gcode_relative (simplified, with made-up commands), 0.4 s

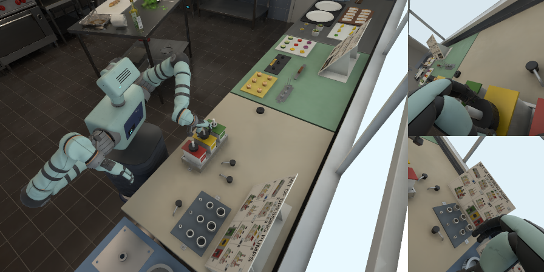R 336 -377 300, 0 0 -100, 100 -2 0, 57, tips 12 5 104, 20 74 105, 5 74 105. L 513 26 144, -1 1 -100, -70 -72 0, 42, tips 13 -11 105, 20 -66 105, 5 -66 105. Base. Camera 797 -658 1019, -25 59 -77, 95 31 -7

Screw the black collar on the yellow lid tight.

T1 G91 G1 X0.0 Y0.0 Z0.0 A0.0 B0.0 C0.0 S57.1
T2 G91 G1 X-0.9 Y-0.2 Z-0.3 A-0.7 B-0.1 C-32.1 S27.2
T2 M100 (thumb) 0.2 -2.0 -1.1
T2 M100 (index) 0.0 2.3 -1.0
T2 M100 (middle) -0.1 3.8 -0.4
